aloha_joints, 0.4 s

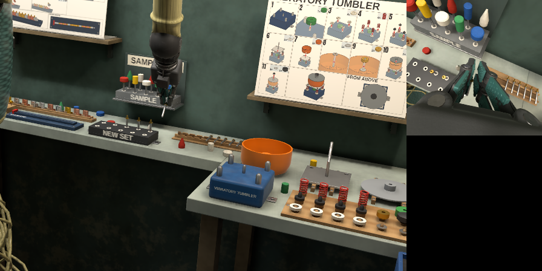R joints 136 9 18 126 -50 17 3, 645 -6 138, 32 54 -78, 80 -60 -9, 9. Torso joints 714. Camera -31 -1448 520, 47 83 -30, 88 -47 8
[2.369, 0.160, 0.309, 2.205, -0.865, 0.291, 0.045, 0.08, 0.714]

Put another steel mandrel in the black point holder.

[2.329, 0.141, 0.296, 2.342, -0.812, 0.716, -0.128, 0.00, 0.714]
